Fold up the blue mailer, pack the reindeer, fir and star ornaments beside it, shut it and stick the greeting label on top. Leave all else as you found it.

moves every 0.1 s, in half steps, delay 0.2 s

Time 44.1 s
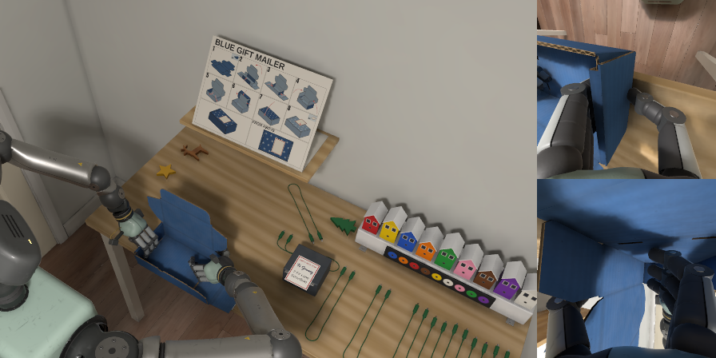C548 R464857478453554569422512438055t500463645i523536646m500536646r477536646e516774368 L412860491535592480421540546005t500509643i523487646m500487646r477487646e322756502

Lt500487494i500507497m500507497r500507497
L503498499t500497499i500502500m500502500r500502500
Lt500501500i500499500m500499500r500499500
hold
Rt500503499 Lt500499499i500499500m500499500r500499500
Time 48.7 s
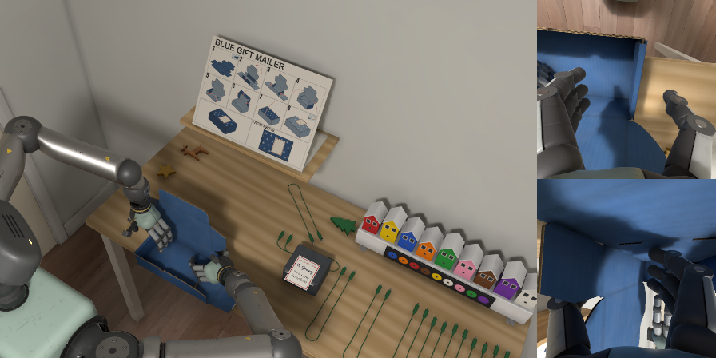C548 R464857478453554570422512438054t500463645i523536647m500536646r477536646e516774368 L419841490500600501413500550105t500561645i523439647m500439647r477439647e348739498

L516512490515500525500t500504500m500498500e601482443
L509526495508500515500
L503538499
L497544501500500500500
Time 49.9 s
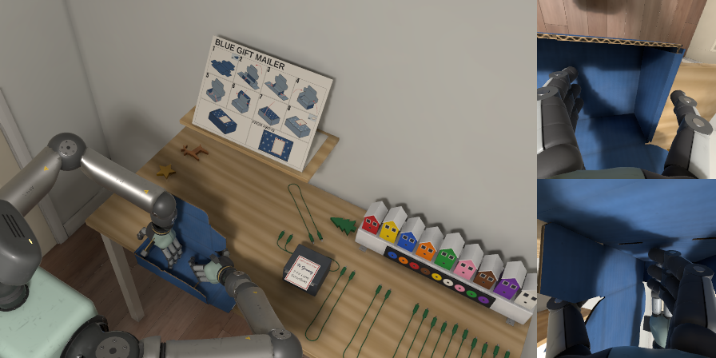C548 R465857478453555569423512438055t500463645i523537647m500536646r477536646e516774368 L423855487478597512416475548121t500570645i523431647m500431647r477432647e378742487

R544502485469482490500t500499500i500502500 L499512497
R543498487465480490500i500498499 L497516497
R540494490465480490500i500495499 L496522498i500499499r500498499
R537496491467482491500i500493498 L496528498i500498499r500496499
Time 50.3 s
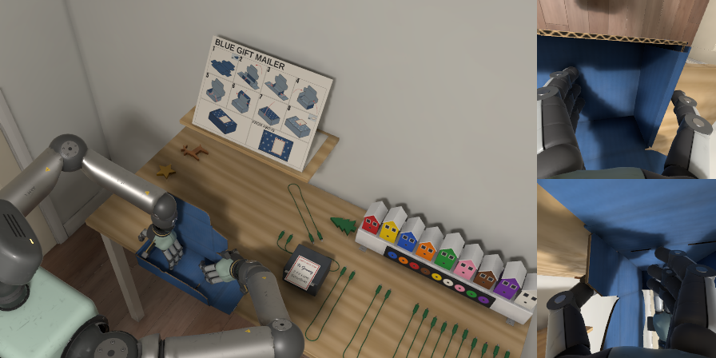C548 R474857475450568553430503429054t500464645i523544648m500536646r477536646e517767371 L424857487480597512416476548121t500570645i523433647m500431647r477434647e378744487

R532498493472486494500i500494499 L496530498i500497499
R519498498484492497500 L496530498i500496499r500494498
Ri500498500 Lr500493498
Li500495499r500492498
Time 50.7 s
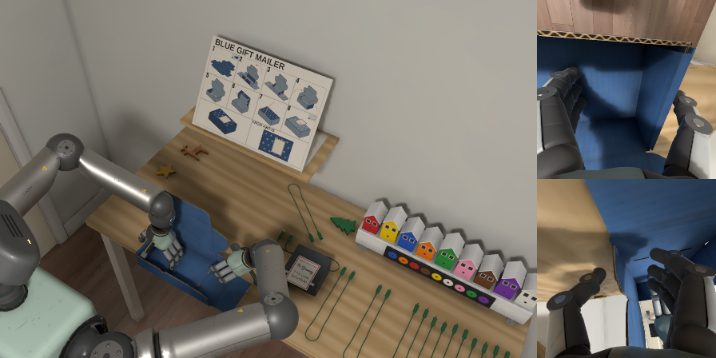C548 R481855472448580531439490422055t500463645i523537647m500536646r477536646e514759382 L424858487483598511415480549121t500570645i523434647m500432647r477435647e376744488

Ri500499500 Lm500499500
Li500494499r500491498
Li500493499r500490498
R501500503 Lr500489498
Li500493499r500489497
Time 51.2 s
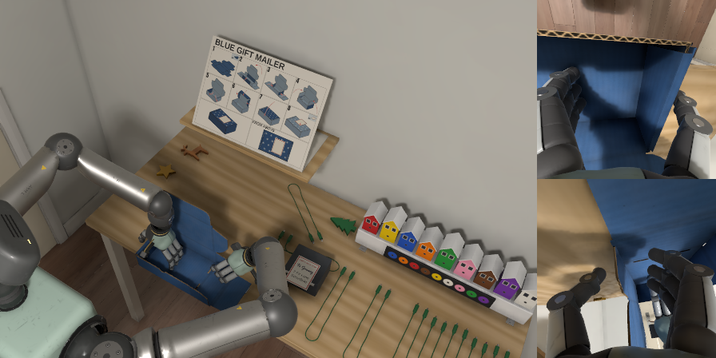C548 R481856472448580530439489422055t500463645i523536647m500536646r477536646e513758383 L424858487484598510415481549121t500570645i523434647m500432647r477435647e375744489

R502502501 Li500492498r500488497
hold
Li500492498r500487496
Rt500501500i500499500
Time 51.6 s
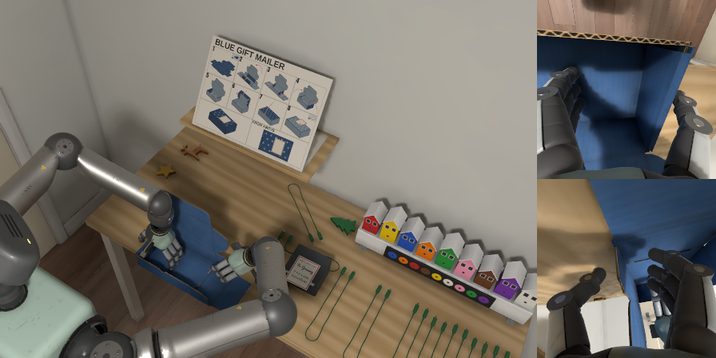C548 R481856472448580530439489422055t500463645i523536647m500536646r477536646e513758384 L424858487484598510415481549122t500570645i523433647m500431647r477434647e375744489

R494496484t500504500i500496500m500496500r500496500 Li500491498r500486496
R487490461502502501500t500505500i500495500m500495500r500495500
R474490452500506500500i500495500 Lr500486495
R456494457496512498500t500504499i500498499m500499500r500498500 Li500491497r500486495
R441496475493518497500t500511498i500496499m500496500r500496500 L497526497i500494498r500500499
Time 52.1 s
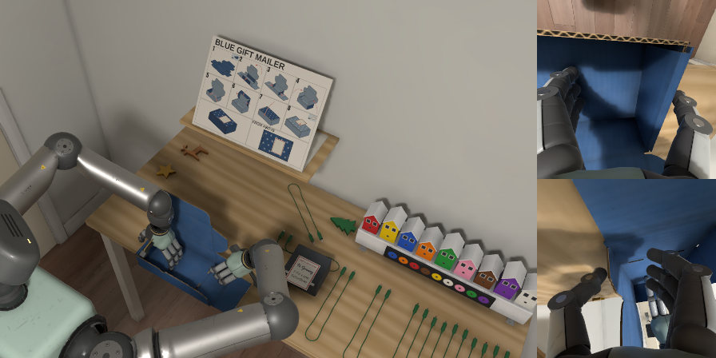C548 R480855470448580530439489422052t500464645i523534647m500534646r477534646e515758379 L424858487484598510415481549122t500570645i523432647m500431647r477434647e375744489

R435496494494524495500t500516496i500493499m500494499r500494499 Lr500508502
R433498515493528492500t500500501i500501500m500500501r500500501e495500524 Li500496498r500509503
R442500530493530492500t500496501i500502500m500501500r500501500e488496545 Lr500507502e542516476
R453500544494530495500t500492502i500503501m500502501e485500555 Li500497499
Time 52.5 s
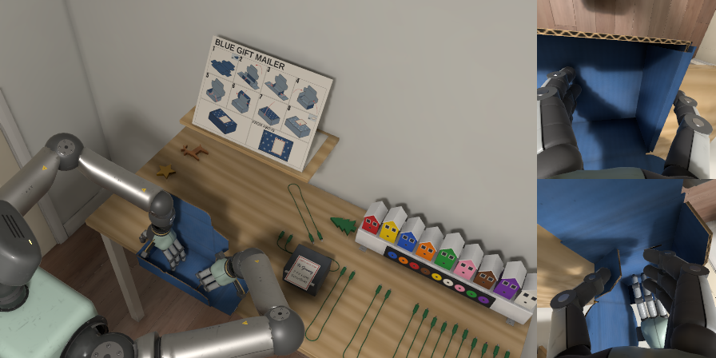C548 R469854463455583534428489431039t500472644i523529646m500529646r477529646e516758373 L425858487484598509415482550121t500570645i523429646m500432646r477425644e376745489

R470500550495528496500t500493501m500501500r500501500e484502554 Li500499500
R485500537497518497500t500494501e486500540 Li500504501r500502501
R494500517501506498500 Li500505502
R505500485502494501500 Lm500498501r500502501
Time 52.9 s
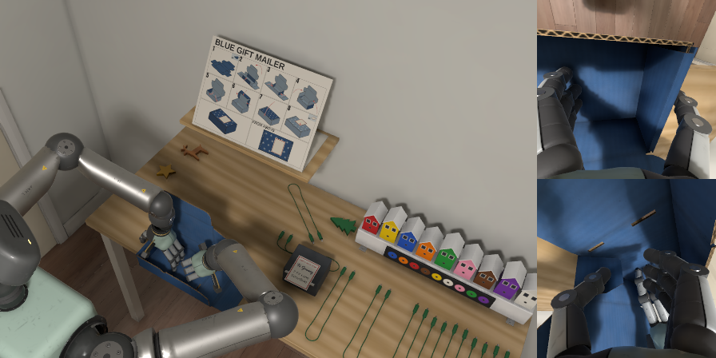C548 R459854471467586538414490449043t500469645i523530647m500530647r477530646e513758384 L425858487484598510415482549120t500570645i523426645m500433646r477430646e376744488

R517500455503482503500 Li500504501r500503501
R533500443505476504500 Lm500497501r500503502
R546500444504474506500t500500499 Li500505502
R560502442501480503500t500502499 Li500504501
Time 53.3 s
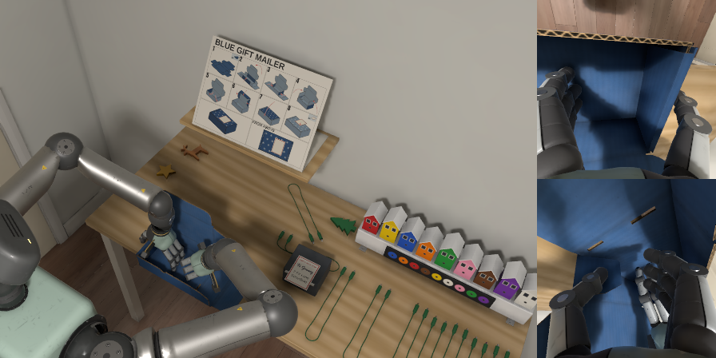C548 R460854469466586538416490447047t500466646i523530647m500530647r477530647e514758381 L425858487485598509415482549120t500570645i523428646m500432646r477430646e376744488

R571504432496486498500e512486435 Li500501501r500503501
R575506424493492497500t500502500e511484434 Li500501500m500496500
R576506423492498494500e506486435
R550508422487500490500e502492448
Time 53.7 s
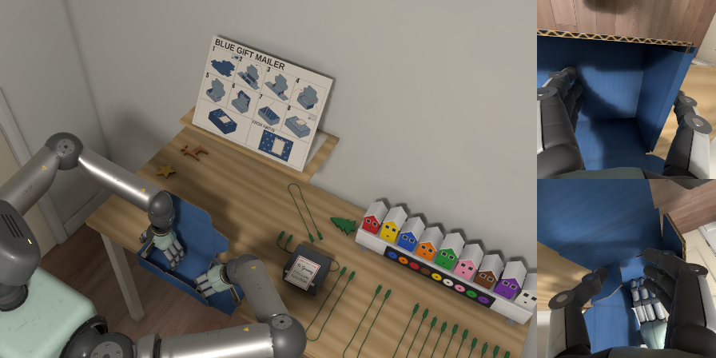C548 R472854455459585533425489435046t500466645i523530647m500530647r477530647e518757367 L425858487485598510415482549120t500570645i523432647m500433647r477431647e376744489

R512510426482498487500e503504466 Lm500495499r500503500
R476508456484498488500e501506498 Li500499500
R452506489486498491500
R458502524 Lm500495499
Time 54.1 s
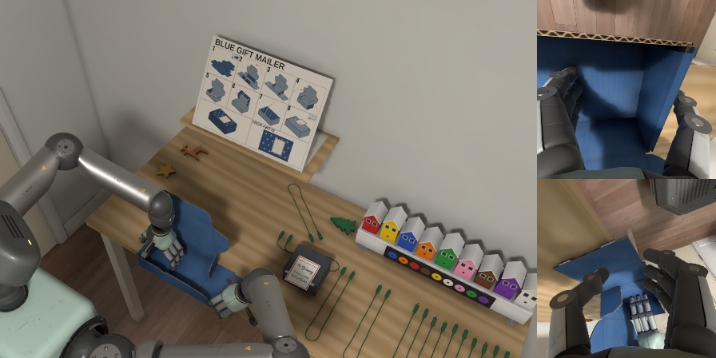C548 R482856438464590525425488435045t500467645i523530647m500530647r477530647e518756355 L425858487485598510415482549120t500570645i523432647m500433647r477432647e376744489

R481500546496500498500 Lr500499500
R501498555
R507498561500498500500
R499498564500496500500 Lm500495499r500499500
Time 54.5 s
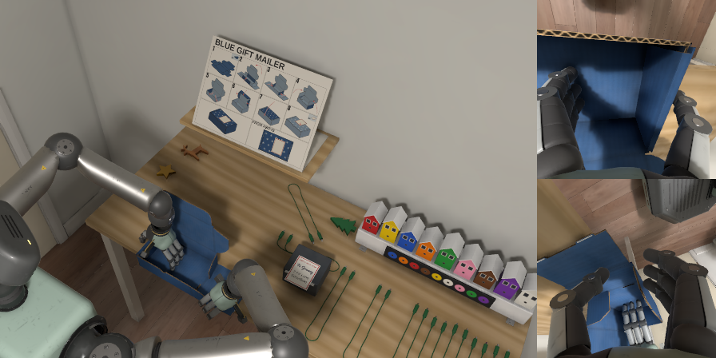C548 R475857441468593519425487435045t500468645i523530647m500530647r477530647e518755363 L425858487485598509415482549121t500570645i523431647m500431647r477433647e376744489

R484498563499494502500
R467500553497490503500 Lr500498500
R453502540494490504500
R446504521490490507500
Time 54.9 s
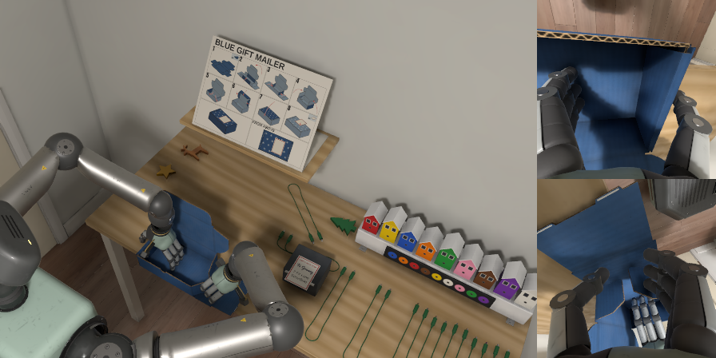C548 R475856454466593517427486433045t500468645i523530647m500530647r477531647e516755376 L425858487484598510415482549121t500570645i523431647m500432647r477433647e376744489

R447504504488490508500e479498550 Lr500497500
R461502499491492505500 Lm500495498r500497499
hold
R516500494503504499500r500502500
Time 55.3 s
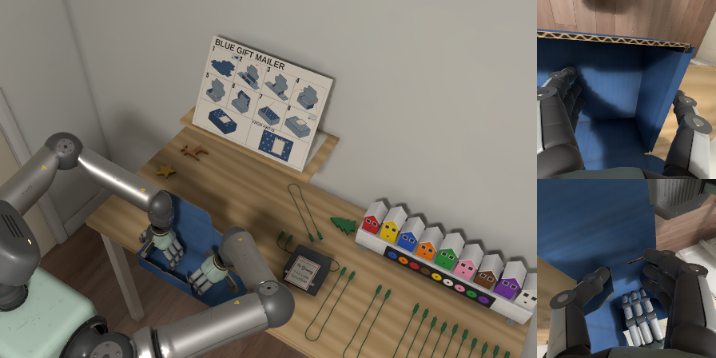C548 R464857459461592508434478428045t500468645i523530647m500530647r477529647e511756389 L425858487485598510415482549121t500570645i523431647m500431647r477433647e376744489

R544498490509508495500m500504501 Lr500496499
R564496481509516495500m500502500r500503500 Lm500496499
R567492474505522503500r500502500 Li500502501
R552492464500534513500r500501500
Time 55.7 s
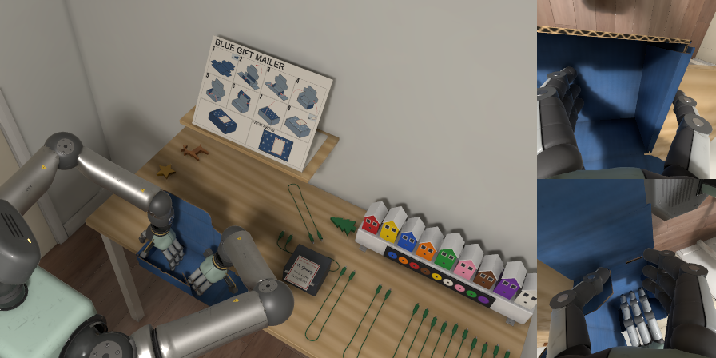C548 R466857458462592510433480429044t500468645i523530647m500530647r477530646e512755387 L424858487485598510415482549122t500570645i523430646m500431646r477432646e376744489

R525494452493546525500r500499500
R508494444487552533500
R505492443486552535500
R503496446489550539500 Li500502501r500496500
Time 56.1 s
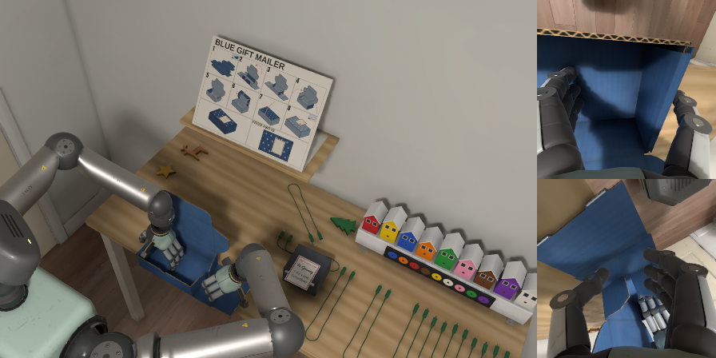C548 R476855451458588520419473448045t500468645i523530647m500531646r477531646e517758369 L425858487484598510415482549122t500570645i523430646m500431646r477432646e376744489

R501504450492548540500 Lm500497500
R498514453495546544500
R494522460500544548500 Li500502501m500501500r500494499
R490530464505540551500 Lm500503501
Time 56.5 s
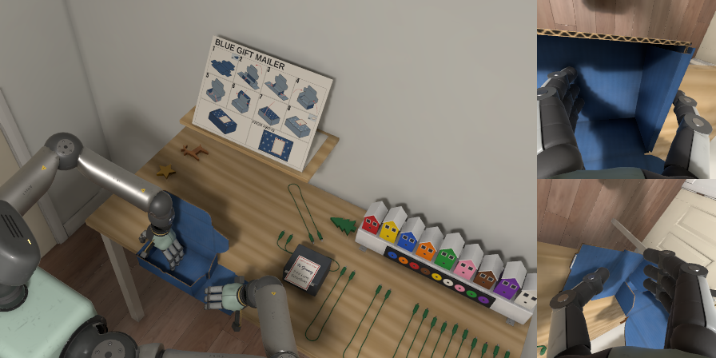C548 R477854440446578530416449480045t500468645i523530647m500531646r477530646e518764348 L425858487484598510415482549123t500570645i523431646m500430646r477432647e376744489

R488536468510538551500
R488540468511540552500 Lm500502500r500493498
R487540467511540552500e488540479 Lr500492498
R487540467511540552500e488550492 Lm500502500
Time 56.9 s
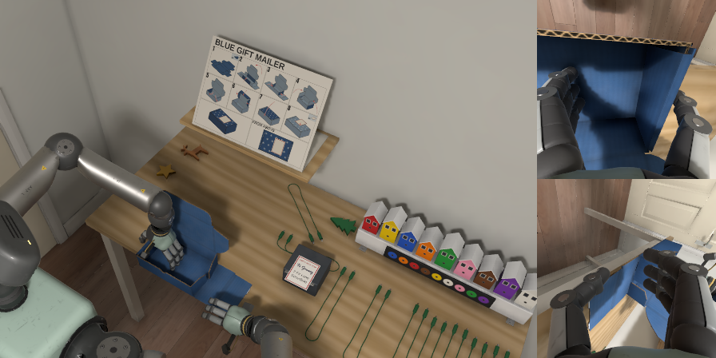C548 R475860431433552553441420505044t500468645i523530647m500531646r477530646e515771333 L425858487485598510415482549123t500570645i523432647m500430647r477433647e376744489

R485540471511540552500
R481554489510536544500 Lr500491498
R474566519509526533500 Lr500491497
R473558545506516520500 Li500501501
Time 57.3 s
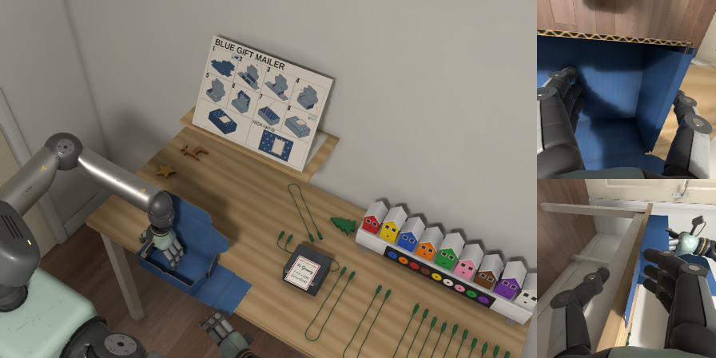C548 R472867425437526573473404511045t500468645i523530647m500531646r477530646e512782330 L425858487485598510415482549121t500570645i523431647m500431646r477433647e376744489

R478536558 Lr500490497
R488516545
R493506519
Li500502501r500490497
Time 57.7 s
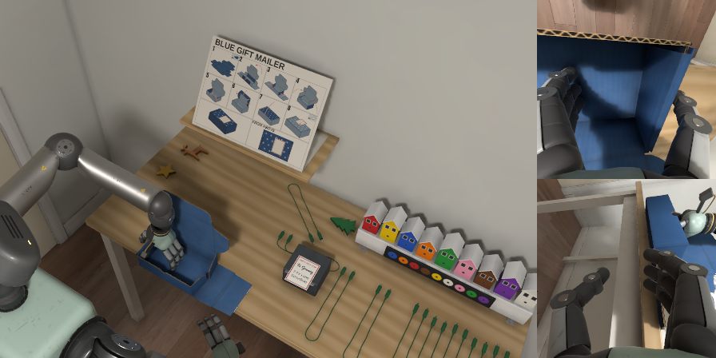C548 R467879431446510584495400508045t500468645i523530647m500531646r477530646e507801338 L425858487484598510415482549121t500570645i523431647m500431646r477433647e376744489

hold
R501500503
R498494514
R496484531500502500500 Li500503501
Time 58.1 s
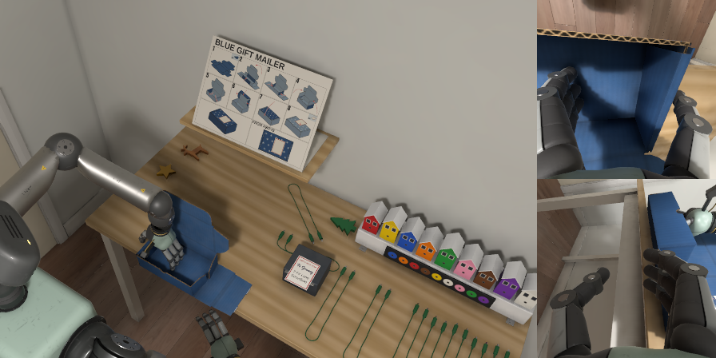C548 R466880433446510584495400508045t500468645i523530647m500531646r477530646e506802339 L425858487484598510415482549121t500570645i523431646m500431646r477432647e376744489

R496472531498498499500 Lm500500501r500489497
R501460518496490498500
R505456509495480496500r500501500
R505456509491470491500r500502500e529438513 Lr500489496
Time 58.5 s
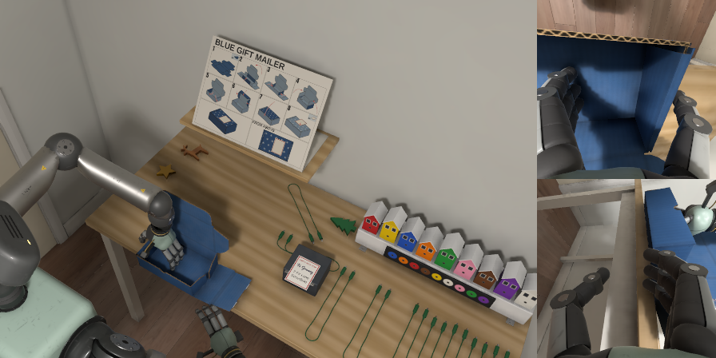C548 R466876438445511583494401509045t500468645i523530647m500531646r477529646e507800341 L425858487484598510415482549121t500570645i523431646m500431647r477432647e376744489

R502458510488464488500r500504501e528436524
R503460512488462488500e525442531 Lm500499500r500499499
R500458515488464488500r500505501e521446532 Lr500506502
R496450518489468486500r500504500e517448534 Lr500508503
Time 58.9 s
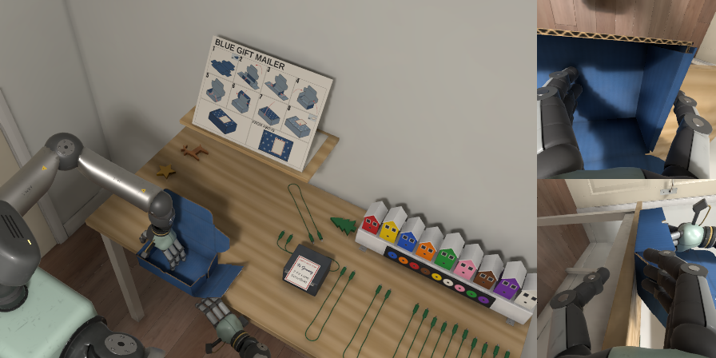C548 R467868439432518571487402513045t500468645i523530647m500531646r477528646e513788343 L425858487484598510415482549119t500570645i523432647m500433647r477423644e376744488

R492446518490474484500m500502501r500502500e515442525 Lm500497500
R490444517489482482500
R496454527487490481500r500502500 Lm500496499
R505470542489496482500 Li500500501r500502500
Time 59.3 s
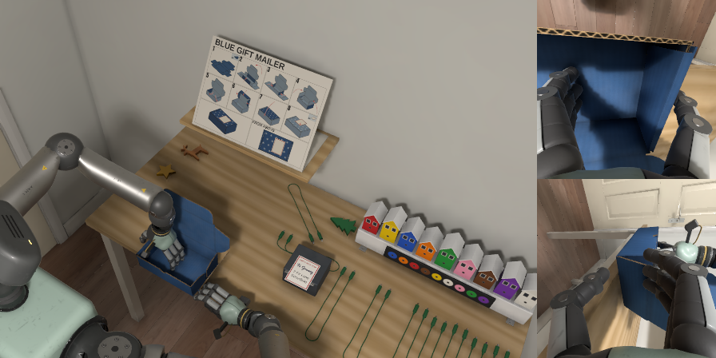C548 R466857443420532551473405517044t500468645i523530647m500530646r477530647e517777348 L425858487484598509415482549120t500570645i523432647m500433647r477430646e376744489

R503480550492498488500
R494480555495500491500 Lm500496499
R482480549492500490500 Li500500501m500496499r500502500
R473480538490500484500 Li500501500m500495499r500502501
